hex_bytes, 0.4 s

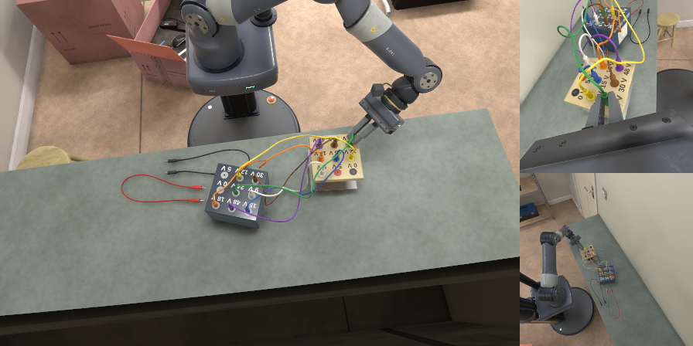R 194 843 421, -65 64 -41, -53 1 85, 10. Base. Camera 968, -7 93 36, 100 8 0

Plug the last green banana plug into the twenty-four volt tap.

78280585D800800800FF5800800800
